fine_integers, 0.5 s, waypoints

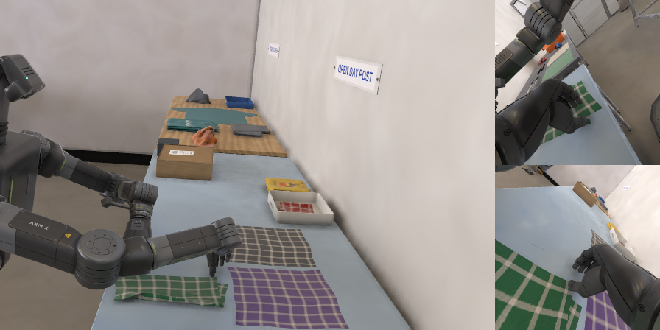R 619 0 27, 0 21 -98, 0 98 21, 25, tips 15 27 125, 21 66 125, 4 67 125, -13 67 121, -28 69 110. L 392 -27 27, 0 -24 -97, -1 97 -24, 25, tips 15 -27 124, 21 -67 125, 4 -67 125, -12 -67 122, -28 -69 109. Base. Camera 545 -1159 674, 12 95 -28, 99 -10 10
61864,37,2662,-43,31197,3267,2460,1516,2699,12481,2117,6649,12517,370,6670,12534,-1267,6721,12139,-2772,6875,10956,39208,-2654,2705,-93,31175,-3798,2499,1514,-2670,12405,2122,-6684,12517,405,-6653,12485,-1209,-6731,12200,-2761,-6885,10907,0,0,0

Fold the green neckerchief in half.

62474,-10,1624,3,31201,3198,2488,1512,2689,12484,2115,6726,12586,371,6673,12530,-1264,6727,12136,-2766,6893,10957,38642,-2710,1669,-65,31165,-3756,2488,1515,-2680,12405,2120,-6679,12518,408,-6647,12488,-1207,-6736,12197,-2752,-6855,10910,33,2,-1
